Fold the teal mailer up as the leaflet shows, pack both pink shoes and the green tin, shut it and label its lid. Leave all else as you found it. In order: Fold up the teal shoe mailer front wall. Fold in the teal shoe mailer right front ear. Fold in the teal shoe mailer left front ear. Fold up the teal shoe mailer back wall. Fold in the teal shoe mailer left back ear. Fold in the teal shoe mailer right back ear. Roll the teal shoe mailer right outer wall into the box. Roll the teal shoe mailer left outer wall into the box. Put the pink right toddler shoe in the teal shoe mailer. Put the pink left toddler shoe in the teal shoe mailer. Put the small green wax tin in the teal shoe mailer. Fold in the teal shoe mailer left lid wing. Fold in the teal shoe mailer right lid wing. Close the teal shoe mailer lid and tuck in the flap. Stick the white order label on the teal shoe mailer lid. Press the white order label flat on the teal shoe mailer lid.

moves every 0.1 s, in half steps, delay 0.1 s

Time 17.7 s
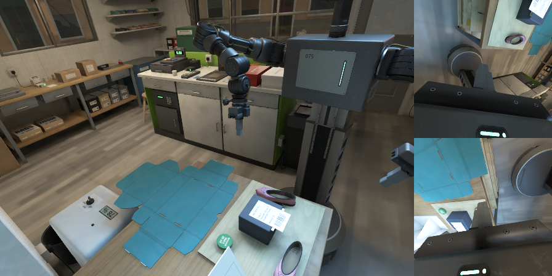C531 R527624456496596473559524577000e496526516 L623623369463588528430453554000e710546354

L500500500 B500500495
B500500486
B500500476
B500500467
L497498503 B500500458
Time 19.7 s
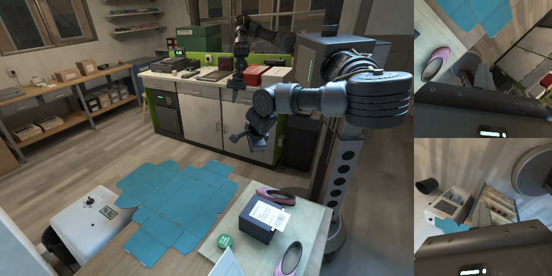C531 R531624556477596484597524508000e553526617 L532623426496588547493453588000e581545351

B500500453
B500500461
R499500498 L502500499 B500500471
L502500496 B500500481
B500500491
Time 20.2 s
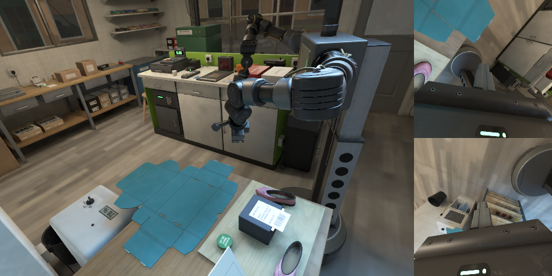C531 R541624572475596488597524492000e575526630 L522623444503588547507453588000e556546363

R499498496 B503500497
B511500500
B522500501
L494502502 B533500501
B543500501
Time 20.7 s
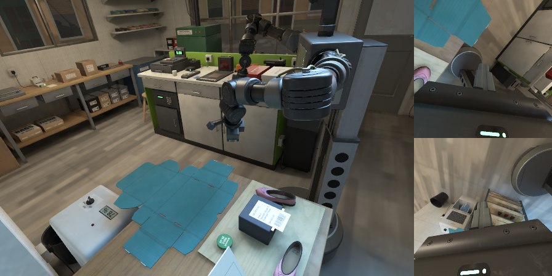C531 R534623574475596488597525492000e567526632 L514623446503588547507453588000e547546366

R494504502 B551500500
B558500500
B563500501
B565500501
B566500501
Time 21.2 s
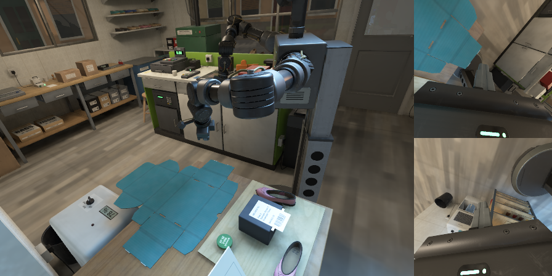C531 R502624581475596488597524492000e536526640 L482623453503588547507453588000e517546373

B566500500
B563500500
B557500500
B550500501
L507496499500500500500 B544500501
